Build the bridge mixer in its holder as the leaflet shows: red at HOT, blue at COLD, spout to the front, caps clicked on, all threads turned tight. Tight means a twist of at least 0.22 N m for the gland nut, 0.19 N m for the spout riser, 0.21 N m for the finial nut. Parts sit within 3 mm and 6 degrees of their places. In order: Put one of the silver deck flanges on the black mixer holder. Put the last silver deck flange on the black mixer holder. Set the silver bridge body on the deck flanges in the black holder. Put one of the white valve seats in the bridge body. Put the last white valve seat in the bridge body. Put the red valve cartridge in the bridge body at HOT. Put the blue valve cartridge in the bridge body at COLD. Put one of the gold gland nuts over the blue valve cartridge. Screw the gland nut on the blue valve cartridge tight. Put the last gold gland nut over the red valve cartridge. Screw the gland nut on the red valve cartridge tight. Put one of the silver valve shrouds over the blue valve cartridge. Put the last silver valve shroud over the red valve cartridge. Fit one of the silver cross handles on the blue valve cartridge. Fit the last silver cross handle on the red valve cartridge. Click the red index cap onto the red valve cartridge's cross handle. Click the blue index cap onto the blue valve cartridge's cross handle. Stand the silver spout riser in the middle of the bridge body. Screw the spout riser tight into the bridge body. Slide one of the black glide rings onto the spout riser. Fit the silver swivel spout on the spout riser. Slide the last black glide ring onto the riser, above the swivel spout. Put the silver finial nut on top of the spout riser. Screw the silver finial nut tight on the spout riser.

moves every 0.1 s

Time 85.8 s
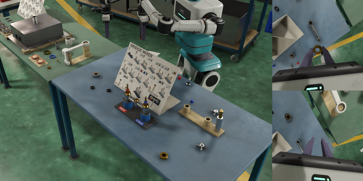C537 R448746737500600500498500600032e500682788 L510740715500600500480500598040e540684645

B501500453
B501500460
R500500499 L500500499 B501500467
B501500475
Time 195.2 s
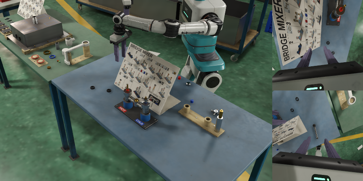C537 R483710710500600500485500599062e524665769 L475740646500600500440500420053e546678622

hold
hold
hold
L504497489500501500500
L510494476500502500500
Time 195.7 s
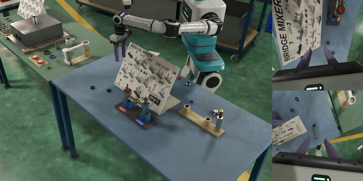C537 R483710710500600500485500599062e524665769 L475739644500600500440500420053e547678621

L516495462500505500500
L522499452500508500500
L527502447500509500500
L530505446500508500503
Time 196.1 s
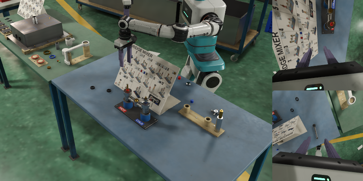C537 R483710710500600500485500599062e524665769 L484739624499600500432499427053e558678606

L532507446500507499500
L535508448500507499500
L538509451500507499500
L541509453500507499500
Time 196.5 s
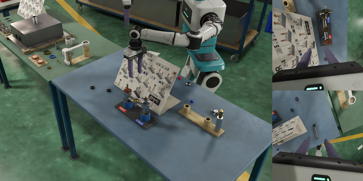C537 R483710710500600500485500599062e524665769 L500742601499600500424500435056e574682591

L544510457500507499500
L547512460500506500500
L550513464500506500500
L552513468500506499503
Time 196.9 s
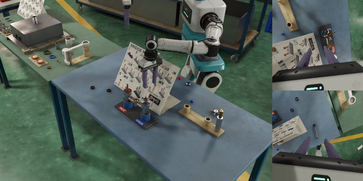C537 R483710710500600500485500599062e524665769 L520747583499600500418499443056e596686582

L554513472500506499500
L556514476500506499500
L558515482500506499500
L559516486500506499504
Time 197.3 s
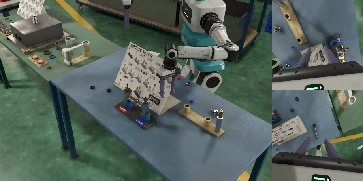C537 R483710710500600500485500599062e524665769 L545754572499600500413499451059e620691580

L560516491500507499500e555514511
L561517495500507499500e554515515
L560517499500506499500e553514520
L560517502500506499500e552511525
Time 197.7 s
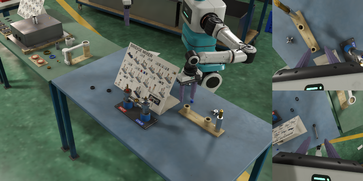C537 R483710710500600500485500599062e524665769 L572761570499600500408499460060e645698587

L560519506500507499500e553509531
L560520508500507499500e549507535
L558521511501507499500e546506539
L555522513501508499500e540503540
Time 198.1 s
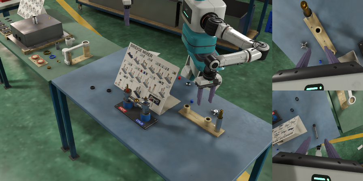C537 R483710710500600500485500599062e524665769 L598770573499600500404500471060e668701602

L546521512500507499500e531501536
L535521510500505500500e521493527
L523519507500503500500e511484514
L513516504e504483504
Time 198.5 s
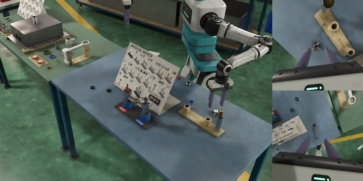C537 R483710710500600500485500599062e524665769 L614779577499600500402499479060e678698615

L505510501e499488498
L501506500e498489496
L500503500e498489496
L500501500e497493497
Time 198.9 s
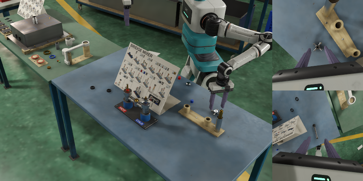C537 R483710710500600500485500599062e524665769 L616783578500600500402500479060e678693614

Le499496498
hold
hold
hold
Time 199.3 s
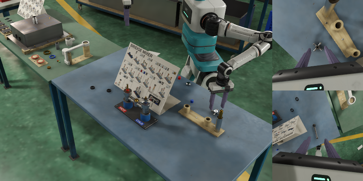C537 R483710710500600500485500599062e524665769 L616783578500600500402500479060e678692613

L500504500
L500510500e495495494
L500515499e492490490
L500517499
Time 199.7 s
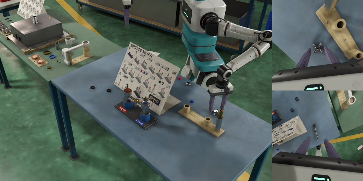C537 R483710710500600500485500599062e524665769 L616788577500600500402500479060e676690611

L500515499
L500511499500500500466
L500506500
L500503500
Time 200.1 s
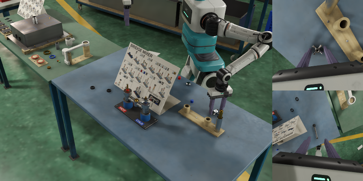C537 R483710710500600500485500599062e524665769 L616792577500600500402500479044e675690609

L500501500
hold
hold
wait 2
L495488498
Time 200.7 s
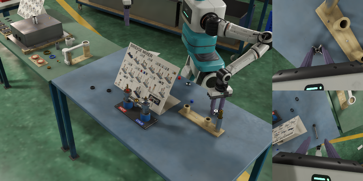C537 R483710710500600500485500599062e524665769 L615791577500600500402500479038e675690609

L488476496e497496497
L473469493500502500500e490499488
L458467489500504500500e477501475
L448469487501504500500e469502468
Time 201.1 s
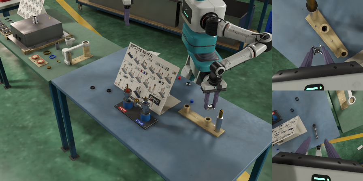C537 R483710710500600500485500599062e524664769 L601777573500600500402500483038e670689603

L444472488500504500500e461504466
L442473490500503500500e456503467
L441475492500503500500e453505469
L440477495500503500500
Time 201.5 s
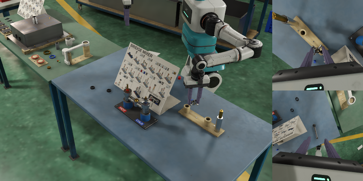C537 R483710710500600500485500599062e524665769 L576766569501600501401501488038e650691589

L439478497499503501500
L439479500499503501500
L438480503499503501500
L438481507500503500500
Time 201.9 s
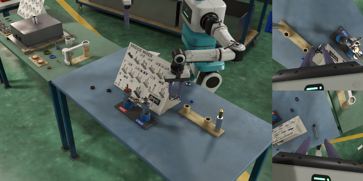C537 R483710710500600500485500599062e524665769 L548757570500600501400500492038e626691581

L439482509500503500500
L439483512499503501500
Re500500500 L439484515499503501500e442494507
L440485518499503501500
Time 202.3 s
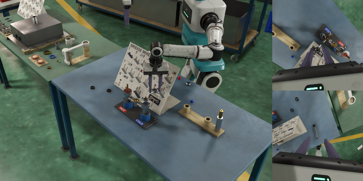C537 R483710710500600500485500599062e524665769 L521749576501600501400501496038e598691581

L440485521499503501500
L441488524499503501500
L444490525499504501500
L453494522499504501500
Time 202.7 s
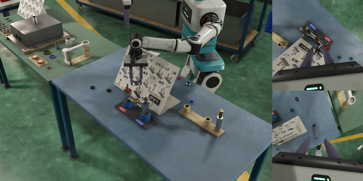C537 R483710710500600500485500599062e524665769 L496744587501600501400501502038e572688592

L463498519500504501500
L475504513
L485509507
L493508502499500501500
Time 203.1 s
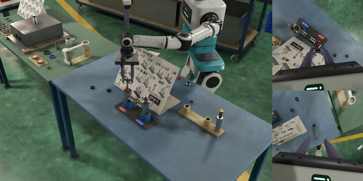C537 R483710710500600500485500599062e524665769 L487747592500600501400500504038e561687601

L498505500
L500503500
hold
hold
hold
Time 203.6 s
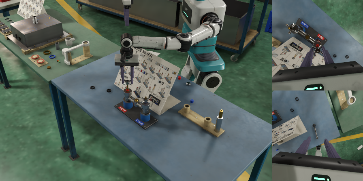C537 R483710710500600500485500599062e524665769 L486748592500600500400500504038e561688601

L500500498
L500502497
L500506498
L500509500
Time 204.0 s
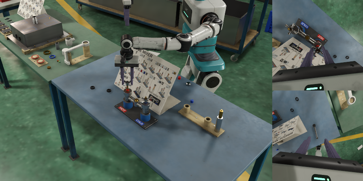C537 R483710710500600500485500599062e524665769 L486749591500600500400500504038e561689601

L501512500
L501515499
L500515499
L500514500
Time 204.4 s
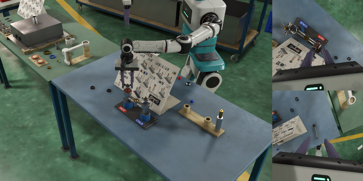C537 R483710710500600500485500599062e524665769 L486756592500600500400500505038e561691601

L500511500
L500507500
hold
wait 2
L500502500500500500514
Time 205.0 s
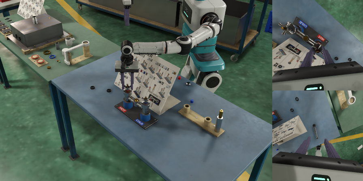C537 R483710710500600500485500599062e524665769 L486758592500600500400500504038e561693601

L500500500
L500489500
L501474500
L504457503
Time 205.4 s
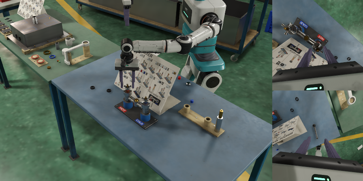C537 R483710710500600500485500599062e524665769 L486752592499600500400499504052e561690600

L509447507501501499500
L517445517504503499500
L527450526507504499500
L537459533508504499500e526488482
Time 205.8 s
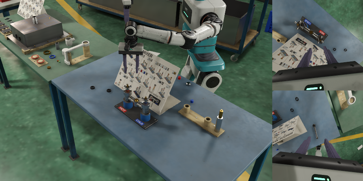C537 R483710710500600500485500599062e524665769 L494729599500600505400500508052e566682597

L543468538508504499497e532491480
L546477542508504498500e532494482
L549484544509505498500e531497484
L550492545509504497500e531504485
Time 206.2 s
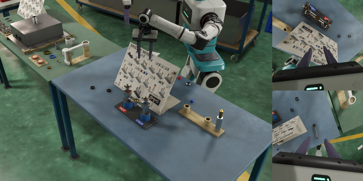C537 R483710710500600500485500599062e524665769 L514718616501599516401499515049e581679588

L550497545508504497497e527505488
L550503545508504497500
L550507546508504497500
L550513545508504497500
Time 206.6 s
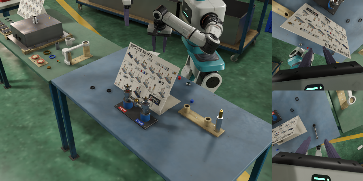C537 R483710710500600500485500599062e524665769 L536719635504597525402499520046e593682583

L549517544508504498497
L548523543508504497500
L546528541509504497500
L542534539509504497500
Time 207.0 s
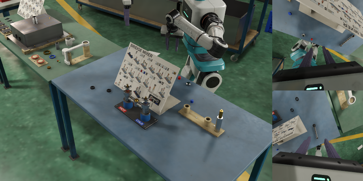C537 R483710710500600500485500599062e524665769 L556728653509594534403499526043e603687581

L539540535509504496500
L534548530509504494500
L527554524509504493500
L517559516506502495500
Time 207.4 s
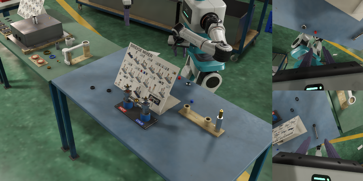C537 R483710710500600500485500599062e524665769 L571749666518588545405503532043e609692580

L508561507502500499500e498510500
L502555502499500503500e497508500
L499546500498500505500e497509500
L499534500499500504500e496507501
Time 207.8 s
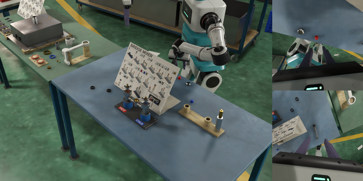C537 R483710710500600500485500599062e524664769 L573773668517588545405502532043e607697580

L500523500
L500513500
L500507499
hold
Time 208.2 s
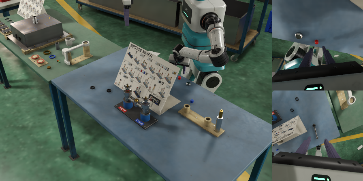C537 R483710710500600500485500599062e524664769 L573780668515588545405500533043e606698581

L500501500
hold
hold
hold
L500505499
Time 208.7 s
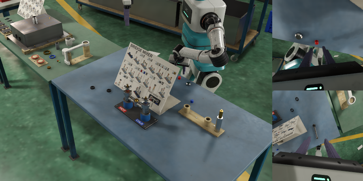C537 R483710710500600500485500599062e524664769 L573781668515588545405500532043e606698581

L500510499
L500515499
L500518498
L500516498
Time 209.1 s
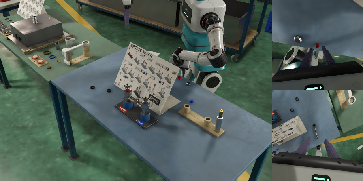C537 R483710710500600500485500599062e524664769 L573787668515588545405500532043e604700581

L500511499499500500465
L500506500
L500503500
hold
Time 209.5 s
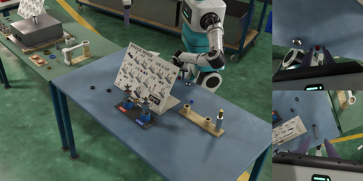C537 R483710710500600500485500599062e524664769 L573790667515588544405500532033e603701581

hold
hold
hold
hold
L500486500
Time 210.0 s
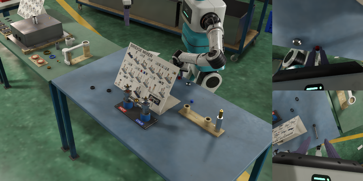C537 R483710710500600500485500599062e524664769 L573790667516588544405500532018e603701581

L500471500
L498456500
L495446500501499499500
L486442500501497499500
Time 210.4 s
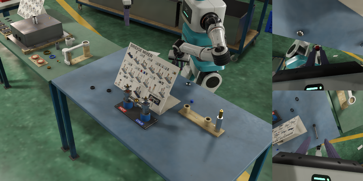C537 R483710710500600500485500599062e524664769 L571769667514588545405500531018e608696580

L476443500500494500500
L466445499500491500500
Re500501500 L460448498501488500500e481487502
L455452496501488499500e477487503
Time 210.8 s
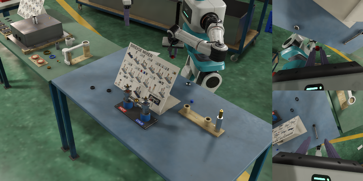C537 R483710710500600500485500599062e524665769 L556745666508588546401500517018e604691581

L452455493500488500500e474488505
L450457490500488500500e474488506
L449458487500488500500e475485507
L449460483500488500500
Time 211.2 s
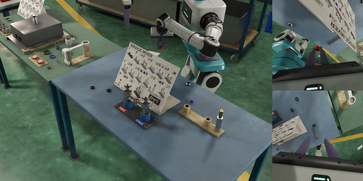C537 R483710710500600500485500599062e524665769 L534726661500588547400501499018e592685583

L450463479500488501500
L452465474500488501500
L453466469500488501500
L455469464500488501500
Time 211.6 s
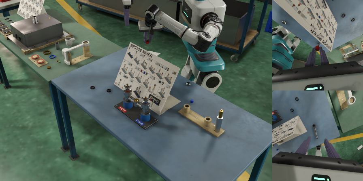C537 R483710710500600500485500599062e524665769 L513711649492588547402501481018e583680587

L457471459499487501500
L461474453499486501500e486484510
L464478449499486501500
L469483444499486501500
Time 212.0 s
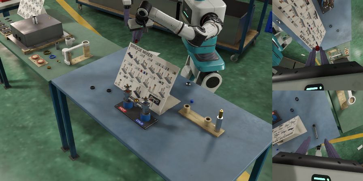C537 R483710710500600500485500599062e524665769 L497699628482588545407501462018e576674592

L473487440499486500500
L477494437499484500500
L481502438498483500500
L486515445498484501500
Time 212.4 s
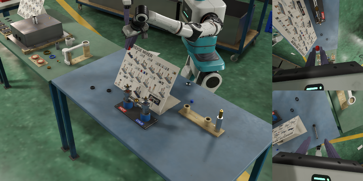C537 R483710710500600500485500599062e524665769 L487698602473588539419501442018e570671597

L491528456498487501500
L495543473499492500500
L498554488
L500561497
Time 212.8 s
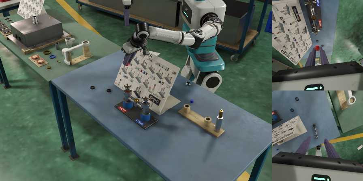C537 R483710710500600500485500599062e524665769 L485718593470588535425500434018e573679593

L500562500e515524488
L500555500
L501545500
L501533500
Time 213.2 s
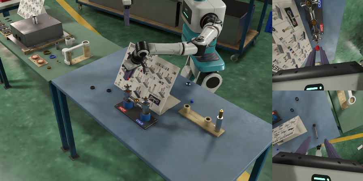C537 R483710710500600500485500599062e524665768 L486741593469588536425501434018e578688589

L500522500
L500512500
L500506500
L500503500
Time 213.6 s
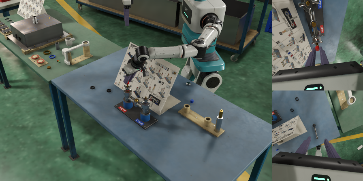C537 R483710710500600500485500599062e524665768 L486746593469588536425500434018e579691588

L500502500
hold
hold
hold
L500505500
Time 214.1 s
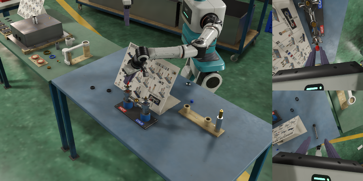C537 R483710710500600500485500599062e524665768 L486746593469588535425500434018e579691588

L500510500
L500511500
L501510500
L500510500
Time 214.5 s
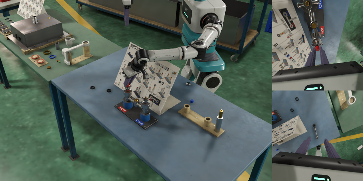C537 R483710710500600500485500599062e524665768 L486750593469588535425500434018e579692588

L500509500
L500508500
hold
hold
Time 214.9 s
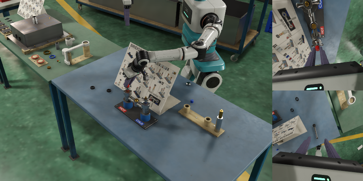C537 R483710710500600500485500599062e524665768 L486751593469588536425500434018e579693588

L501504500
L500501500
L500499500
L500498501
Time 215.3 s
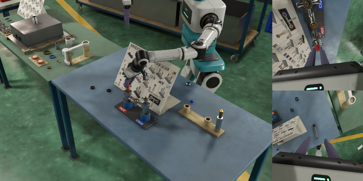C537 R483710710500600500485500599062e524665768 L486751593469588536425500434018e579693588

hold
L500497500
hold
hold
L500500500
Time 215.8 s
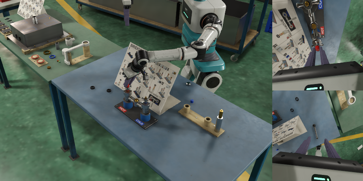C537 R483710710500600500485500599062e524665768 L486751593469588535425500434018e579693588

hold
hold
hold
L500500500500500500514
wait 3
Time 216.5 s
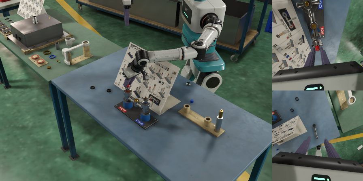C537 R483710710500600500485500599062e524665768 L485751593469588536425500434032e579693588

hold
L501500500
L501496500
L501486499
